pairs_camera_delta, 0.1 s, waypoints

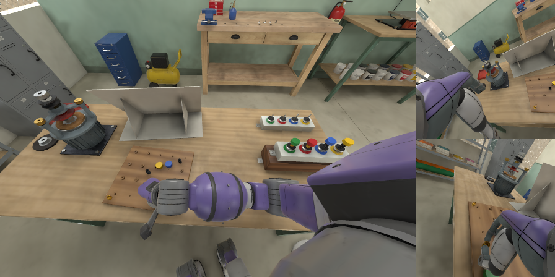R -189 223 482, -10 70 71, -79 -49 37, 3, tips 18 33 106, 19 58 108, 6 45 64, -10 42 57. L -456 76 114, 0 60 80, 41 73 -55, 96, tips 15 12 123, 21 -106 124, 4 -106 125, -12 -107 122. Base. Head -24 53. Camera 566, 0 -60 -80

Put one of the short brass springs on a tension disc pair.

R: position x=+20 y=-28 z=-4 grip=-3 thumb thumb_x=+0 thumb_y=+2 thumb_z=-1 index index_x=+1 index_y=-4 index_z=-2 middle middle_x=+0 middle_y=+0 middle_z=+0 ring ring_x=+0 ring_y=-1 ring_z=+1 | L: position x=+1 y=+1 z=+0 rotation rx=-0.1 ry=+0.0 rz=+0.1 | base forward=+0 left=+0 turn_left=+0.0 | head pan=-0.1 tilt=+0.0
